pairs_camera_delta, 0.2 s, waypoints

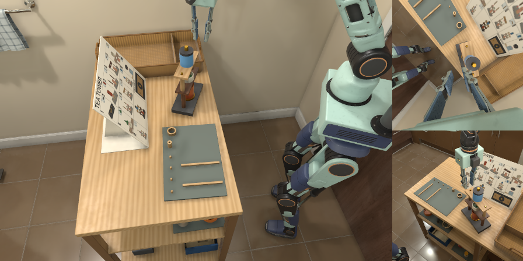R 19 -352 1041, -2 62 78, -97 -21 14, 28. Base. Camera 969, 0 -61 -79

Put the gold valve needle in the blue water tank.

position x=+40 y=+11 z=-9 rotation rx=-0.1 ry=+0.3 rz=-0.2
